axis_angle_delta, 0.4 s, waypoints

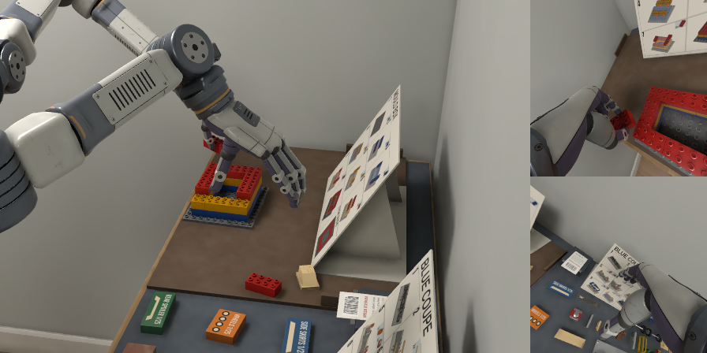R 621 -66 1223, 0 0 -100, 100 0 0, 96, tips 15 -12 123, 21 106 124, 4 106 125, -13 107 122, -28 104 102. L 416 590 985, 0 0 -100, -65 -76 0, 14, tips 16 -27 124, 16 -67 125, 6 -45 63, -10 -43 56, -22 -42 51. Base. Camera 788 -1029 1742, -14 88 -45, 99 17 2

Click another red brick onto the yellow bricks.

right position: 0.0 0.0 0.0
left position: 0.7 -7.3 -0.4; rotation: -0.01 0.01 1.00 17.9; gripper: 0.0; thumb: 0.1 -1.9 -0.6; index: 0.2 1.9 -0.6; middle: 0.0 0.0 0.0; ring: 0.0 0.0 0.0; little: 0.0 0.0 0.0
base: 0.0 0.0 0.0
